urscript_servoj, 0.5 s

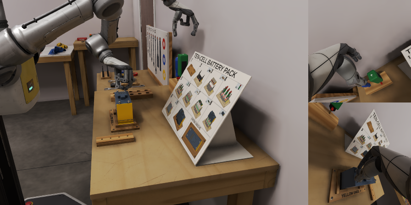R joints 118 23 -100 104 -95 99 -56, 497 -12 115, 1 -31 -95, 87 -47 16, 0, tips 18 41 122, 19 58 124, 7 47 75, -11 45 66. L joints 115 42 -97 50 -80 67 -148, 802 110 326, 1 3 -100, -100 -1 -1, 69, tips 12 -8 134, 26 -93 135, 7 -94 135, -11 -44 71. Torso joints 639. Base. Camera 419 -1038 448, 18 91 -36, 98 -21 -2
servoj([2.0637, 0.4043, -1.7467, 1.8200, -1.6649, 1.7306, -0.9827]) # right
rq_move(255) # right
set_thumb([0.018, 0.041, 0.122]) # right
set_index([0.019, 0.058, 0.124]) # right
set_middle([0.007, 0.047, 0.075]) # right
set_ring([-0.011, 0.045, 0.066]) # right
servoj([2.0057, 0.7305, -1.6889, 0.8738, -1.3981, 1.1718, -2.5763]) # left
rq_move(85) # left
set_thumb([0.012, -0.008, 0.134]) # left
set_index([0.026, -0.093, 0.135]) # left
set_middle([0.007, -0.094, 0.135]) # left
set_ring([-0.011, -0.044, 0.071]) # left
set_torso([0.639])
set_base([0.000, 0.000, 0.0000])

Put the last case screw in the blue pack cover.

servoj([2.0609, 0.4020, -1.7486, 1.8193, -1.6673, 1.7292, -0.9807]) # right
set_thumb([0.017, 0.043, 0.121]) # right
set_index([0.019, 0.056, 0.123]) # right
servoj([2.0054, 0.7300, -1.6888, 0.8727, -1.3979, 1.1718, -2.5770]) # left
rq_move(33) # left
set_thumb([0.010, 0.006, 0.134]) # left
set_index([0.025, -0.106, 0.136]) # left
set_middle([0.006, -0.107, 0.136]) # left
set_ring([-0.013, -0.055, 0.113]) # left
set_base([0.000, 0.000, 0.0002])
